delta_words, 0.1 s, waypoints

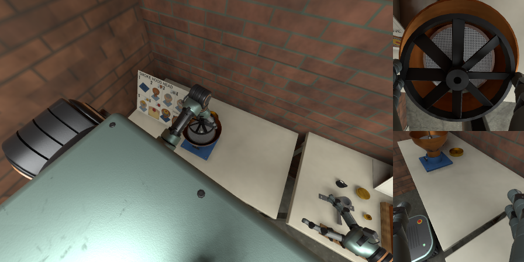R 472 639 5, -44 47 76, 86 -3 52, 126, tips 0 -75 146, 12 74 147, -12 74 147. L 27 662 427, 6 99 13, 89 1 -45, 126, tips 0 80 142, 12 -80 143, -12 -80 142. Base. Camera 916, 0 87 49, 100 0 0

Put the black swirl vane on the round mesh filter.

R left 2 up 1 tipaway 0 L right 3 down 1 near 2 tipaway 0t500478507i500516506m500518507 B500500500
